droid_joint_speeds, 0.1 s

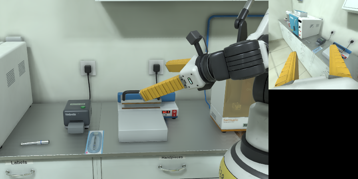R joints -42 -15 135 -68 90 -112, 378 -14 386, 62 -69 -37, -60 -72 35, 111. Torso joints 247. Camera 483 781 625, -6 -95 -31, -100 6 0

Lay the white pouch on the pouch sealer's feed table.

[0.00, 0.00, 0.00, 0.00, 0.00, 0.00, 0.00, 0.000]
